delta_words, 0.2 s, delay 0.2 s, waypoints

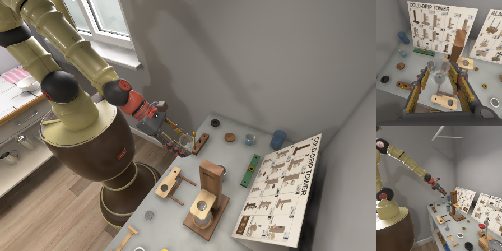R -55 530 396, 64 75 -17, -26 0 -96, 50. Base. Camera 838, -6 74 68, 100 8 0

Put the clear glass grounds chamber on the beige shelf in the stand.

R left 30 up 16 near 40 tipnear 1 ccw 4 tipright 2 close 6 B500500500
